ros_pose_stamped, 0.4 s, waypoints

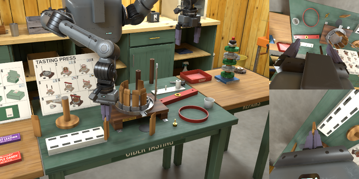R 646 -144 929, 0 0 -100, -63 -78 0, 6. L 518 315 1175, 0 0 -100, 0 -100 0, 94. Base. Camera 1594 -433 1518, -83 36 -42, 40 92 1
right_pose: {position: {x: 0.6456, y: -0.1439, z: 0.9289}, orientation: {x: 0.942, y: -0.335, z: 0.002, w: 0.002}}
right_gripper: {position: 0.0059}
left_pose: {position: {x: 0.5178, y: 0.3149, z: 1.1751}, orientation: {x: 1.000, y: 0.000, z: 0.000, w: 0.001}}
left_gripper: {position: 0.0940}
base: {forward: 0.0000, left: 0.0000, turn_left: 0.000}

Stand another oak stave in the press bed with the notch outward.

right_pose: {position: {x: 0.5583, y: -0.0655, z: 1.0238}, orientation: {x: 0.852, y: -0.523, z: 0.001, w: -0.002}}
right_gripper: {position: 0.0000}
left_pose: {position: {x: 0.5175, y: 0.3150, z: 1.1750}, orientation: {x: 1.000, y: 0.000, z: 0.000, w: 0.001}}
